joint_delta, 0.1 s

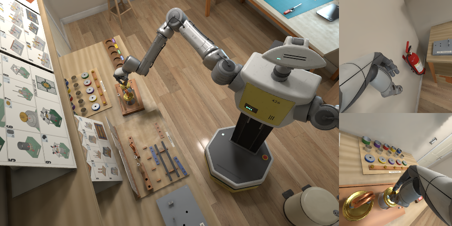R joints 91 129 -129 108 50 -49 93, 289 -824 971, -3 -1 -100, 25 -97 0, 3, tips 16 36 134, 17 63 135, 7 48 70, -11 45 62. L joints 46 114 -8 144 99 -82 75, 426 360 1255, 0 0 -100, -96 -26 0, 35, tips 14 -25 134, 26 -77 136, 7 -77 135, -11 -43 71. Torso joints 725. Base. Camera 799 20 2061, -38 -36 -85, -57 81 -8

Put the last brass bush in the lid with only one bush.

R503500497500499499502497t500507498i501493498m500500501r500500500 L500500500500499500500499t499500500i500501500r500500500 B500500500
